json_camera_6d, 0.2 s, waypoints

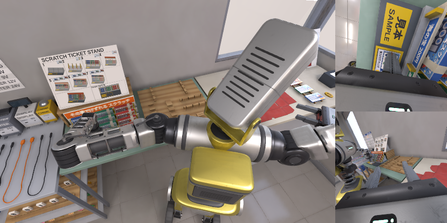R 578 1 716, -87 -34 34, 48 -67 57, 60. L -405 182 944, -11 70 70, -34 -69 64, 1. Base. Camera 852, -3 -66 -75
{"right": {"position": [0.578, 0.001, 0.716], "rotation": [-0.034, -0.660, -0.751, 0.485, -0.668, 0.565], "gripper": 0.060}, "left": {"position": [-0.405, 0.182, 0.944], "rotation": [-0.934, 0.167, -0.316, -0.340, -0.691, 0.638], "gripper": 0.001}, "base": [0.000, 0.000, 0.000]}

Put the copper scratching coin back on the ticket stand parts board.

{"right": {"position": [0.577, 0.001, 0.717], "rotation": [-0.034, -0.658, -0.752, 0.482, -0.670, 0.565], "gripper": 0.060}, "left": {"position": [-0.408, 0.176, 0.953], "rotation": [-0.936, 0.179, -0.303, -0.338, -0.700, 0.629], "gripper": 0.000}, "base": [-0.001, 0.000, 0.000]}
